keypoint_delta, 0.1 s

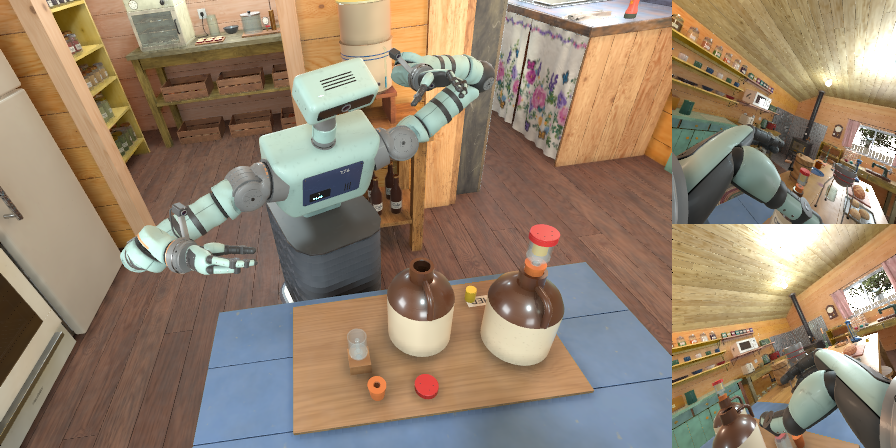R -195 432 499, 96 20 21, 27 -29 -92, 27, tips 12 12 104, 13 67 105, 5 37 62. L 188 298 819, -28 25 -93, -89 29 35, 81, tips 13 10 103, 18 -89 104, 3 -89 105. Camera 693, -6 60 80, 99 10 0

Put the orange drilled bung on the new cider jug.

R528527468491516512498519504t500499500i500501500m500500500 L500500500500500500500500500
